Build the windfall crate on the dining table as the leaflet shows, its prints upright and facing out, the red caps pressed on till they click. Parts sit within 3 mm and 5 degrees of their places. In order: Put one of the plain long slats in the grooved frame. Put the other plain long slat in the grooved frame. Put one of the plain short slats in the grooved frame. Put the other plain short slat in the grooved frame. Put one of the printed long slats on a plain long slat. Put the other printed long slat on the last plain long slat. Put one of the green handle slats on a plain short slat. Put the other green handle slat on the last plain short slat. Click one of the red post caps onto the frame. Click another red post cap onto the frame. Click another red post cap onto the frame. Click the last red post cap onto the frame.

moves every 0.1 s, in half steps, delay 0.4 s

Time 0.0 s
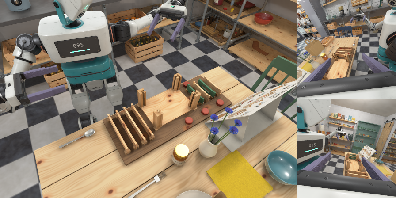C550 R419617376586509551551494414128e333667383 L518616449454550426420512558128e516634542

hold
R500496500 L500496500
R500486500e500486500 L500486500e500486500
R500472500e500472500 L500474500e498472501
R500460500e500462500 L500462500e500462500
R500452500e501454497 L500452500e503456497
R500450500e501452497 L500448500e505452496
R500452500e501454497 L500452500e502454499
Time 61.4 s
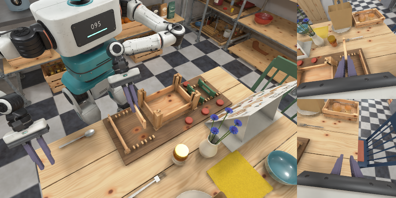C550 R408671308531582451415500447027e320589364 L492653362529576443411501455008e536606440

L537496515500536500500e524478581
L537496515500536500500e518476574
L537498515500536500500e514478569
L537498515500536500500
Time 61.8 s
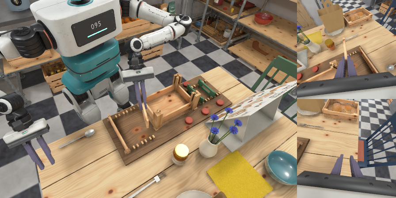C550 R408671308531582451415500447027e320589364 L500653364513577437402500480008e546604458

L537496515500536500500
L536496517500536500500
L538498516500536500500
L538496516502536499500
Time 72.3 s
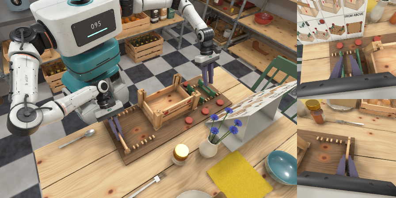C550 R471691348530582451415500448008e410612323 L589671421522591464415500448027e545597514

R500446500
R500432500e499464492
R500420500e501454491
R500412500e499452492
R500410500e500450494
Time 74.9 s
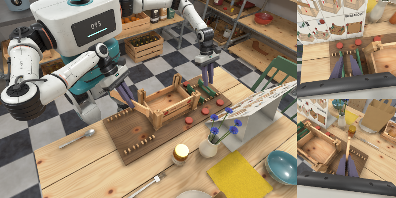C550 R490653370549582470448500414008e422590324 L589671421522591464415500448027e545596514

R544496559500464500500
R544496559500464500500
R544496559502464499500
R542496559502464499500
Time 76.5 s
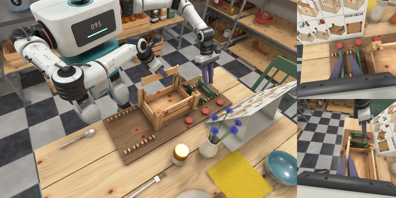C550 R527653420549582529551500414008e447591342 L589671422522591464415500448027e545597514

R499500498
hold
hold
hold
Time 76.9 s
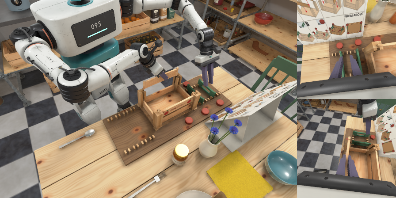C550 R528658421549582530552500414008e448595343 L589671421522591464415500448027e545597514

R500504500500502500500
R500510500
R501510502
R502506499
hold
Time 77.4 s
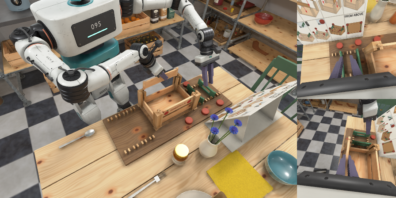C550 R528658421549582530553500415008e448595343 L589671421522591464415500448027e545597514

R501502497
R501502497
R501502497
R501502497
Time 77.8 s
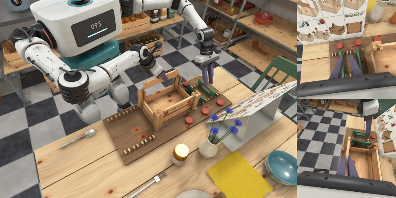C550 R528660421549582530552500415008e448596343 L589671421522591464415500448027e545597514

R501502497
R501504497
R500506500
R500508500
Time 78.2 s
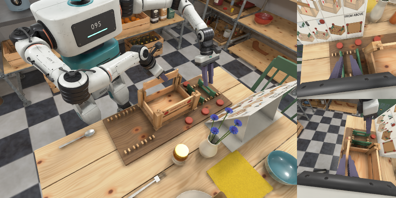C550 R528660421549582530552500415008e448596343 L589671421522591464415500448027e545597514

hold
hold
hold
R500522500
R500544500
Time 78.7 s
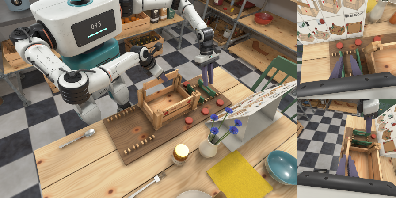C550 R528661421549582530552500415008e448597343 L589671422522591464415500448027e545597514

R500552500
R499546498e499520503
R499534498
R500522500500500500519
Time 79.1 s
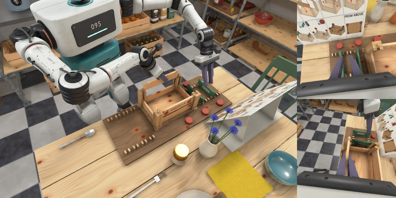C550 R528663421549582530552500415008e448598343 L589671422522591464415500448027e545597514

R502512499
hold
hold
L500500500
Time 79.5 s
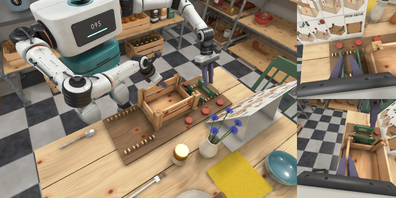C550 R528673421549582530552500415008e448603344 L589671421522591464415500448027e545597514

hold
hold
hold
R498472501 L484504491
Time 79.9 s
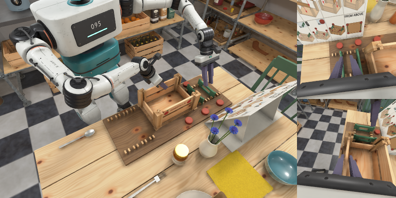C550 R528675421549582530552500414027e448604344 L589671421522591464415500448027e545597514

R495446498 L467510480
R478440486 L457514473
R457450475 L451514470
R441462464 L457512473e507498483
R430472459 L470508481
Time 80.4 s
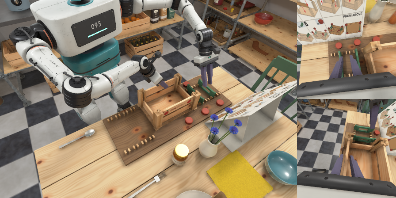C550 R528670421549582530552500415027e448603344 L587672420522591464415500448027e545597513

R425480455e433478449 L486502490
R424484453e424478448 L495502498
R421486451e418488453
R421486451e413490457
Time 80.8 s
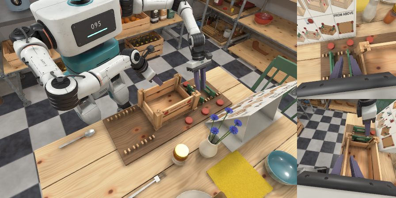C550 R518660415549582530552500414027e441596337 L578675414522591464415500448027e546597511

R419486452e406482463
R419488452
R421488451
R423488451
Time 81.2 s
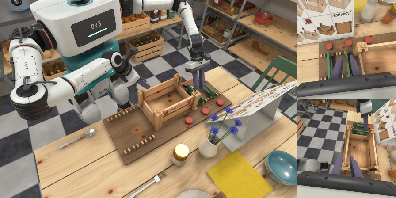C550 R501657404550582530552500414027e425592326 L577675414522591464415500448027e546597510

R434488445
R443488435e384486503
R445488428
R441486428
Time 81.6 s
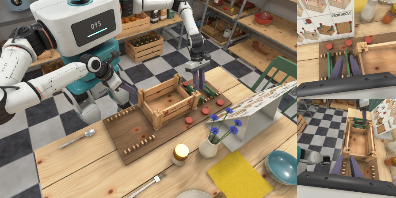C550 R483653394550582530552500414027e402590319 L577675414522591464415500448027e546597510

R432486428
R425484431
R416484436
R410484443
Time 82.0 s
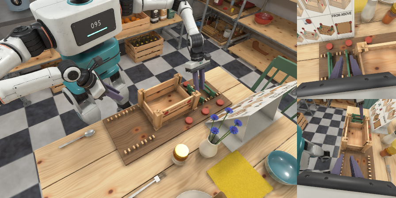C550 R470650379549582530552500414027e376588319 L577675414522591464415500448027e546597510

R405482453e393522589
R404484464e405528593
R407486476501500502500
R413488482
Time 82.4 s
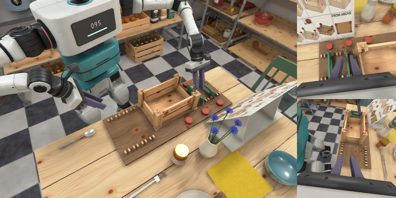C550 R453647365550582530552500414027e348590331 L577675414522591464414500448027e546597510

R431492490
R452494496
R474498499
hold
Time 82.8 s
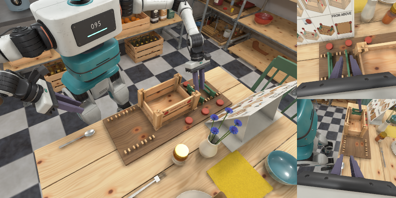C550 R432643358550581530551500414027e327595351 L577675414522591464415500448027e546597510

R497500499
hold
L500504500
L500526500
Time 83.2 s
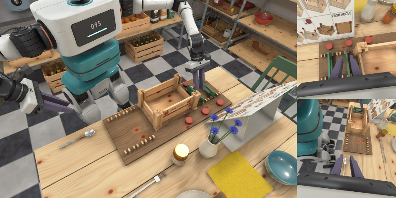C550 R424642357550582530552500414027e321598363 L577675414522591464415500448027e546597510

L500548500
L500562500
L500564500
L498550501
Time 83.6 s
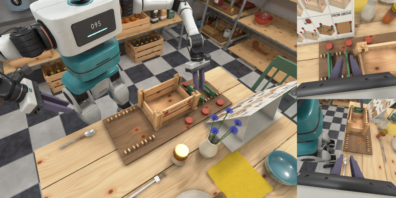C550 R423642357549582530552500414027e321598363 L577676414522591464415500448027e546597510

L501532502
L500516500
hold
L500500500500498500500
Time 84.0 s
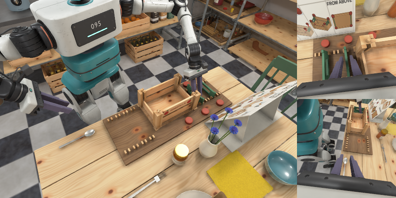C550 R423642357549582530552500414027e321598363 L577689414522591464415500448027e547602507

L500500500500498500473
hold
hold
hold
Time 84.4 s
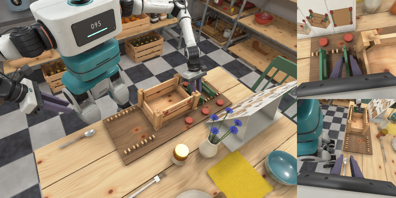C550 R423642357549582530552500414027e321598363 L577692414522591464415500448027e547603506

hold
hold
L501496502
L501482502
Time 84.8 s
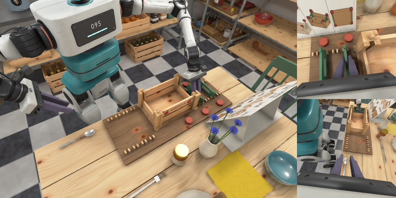C550 R423642357549582530552500414027e321598363 L577692414522591464415500447009e547603506

L500462500
L499444498
L500432500
L500420500
L500412500
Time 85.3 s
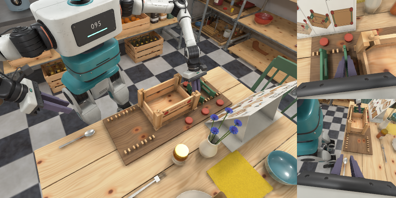C550 R423642357549582530552500414027e321598363 L577691414522591464415500447008e547603507

L500410500e500468506
L500414500
L500432500
L500452500
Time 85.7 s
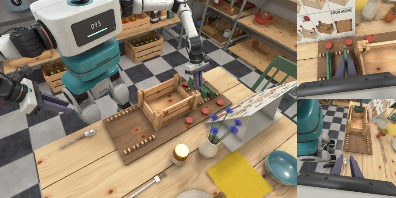C550 R423642357549582530552500414027e321598363 L577676414522591464415500447008e546598510

L500474500
hold
hold
hold
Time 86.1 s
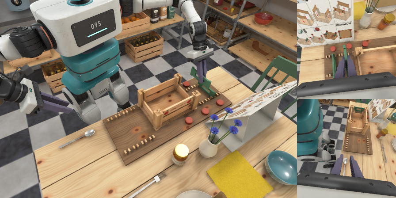C550 R423642357549582530552500414027e321598363 L576658414522591464415500447008e546593512

hold
L474498486
L443496471
L422496460
L411496453
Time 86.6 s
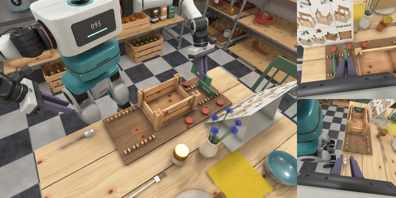C550 R423642357549582530552500414027e321598363 L576654414522591464415500447008e546592512

L404496451e516492450
L404494451
L404494451
L404494451
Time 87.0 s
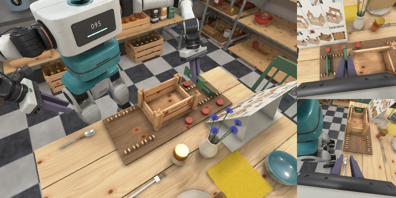C550 R423642357549582530552500414027e321598363 L563654407523591464415500447008e547592508

L407494452498502501500e505496418
Re500508500 L407494452e500490411
L405494453
L407498452
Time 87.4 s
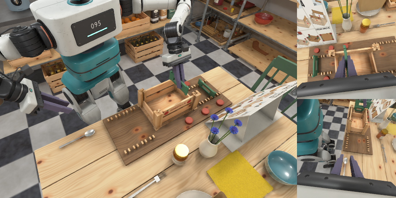C550 R423642357549582530552500414027e321597363 L542653397522591464415500447008e550591494

L417508457
L435520466
L464534481
L487540494
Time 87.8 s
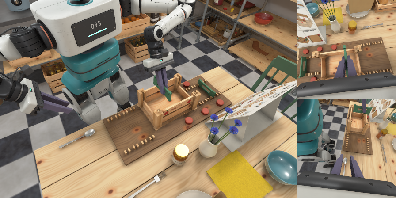C550 R423642357549582530552500414027e321598363 L521651386522590464415500448008e551590475

L498528501
hold
hold
hold
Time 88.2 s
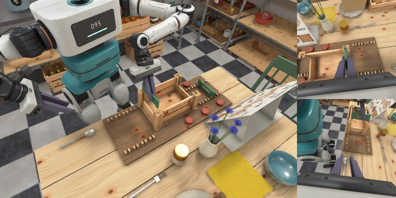C550 R423642357549582530552500414027e321598363 L510657380522591464415500448008e547592459

hold
L500504500502500499500
L500508500
L500510500
L500508500
hold
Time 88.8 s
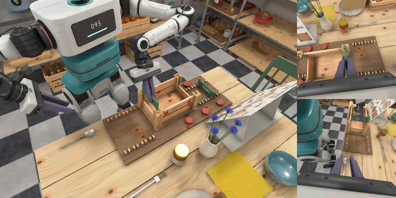C550 R423642357549582530552500414027e321598363 L510659380522590463415500448008e547595459

L498502501e499490496
L497502499e498490494
L497500499e499500498
L497500499
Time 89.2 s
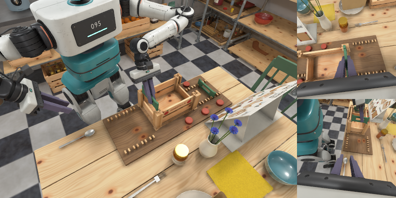C550 R423642357549582530552500414027e321598363 L510661380522591464415500448008e547595459

hold
L500502500
L500504500
L502506499
